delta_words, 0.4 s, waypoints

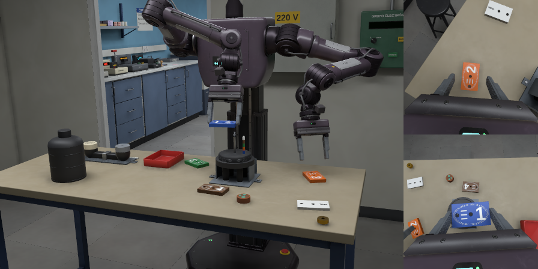R 64 299 1460, -13 90 -42, -95 0 30, 87. L 363 424 1428, 3 93 -37, -100 0 -8, 74. Base. Camera 501, -1 23 97, 100 3 0

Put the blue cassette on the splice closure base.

R right 34 down 9 near 14 cw 5 close 10 L right 1 B500500500
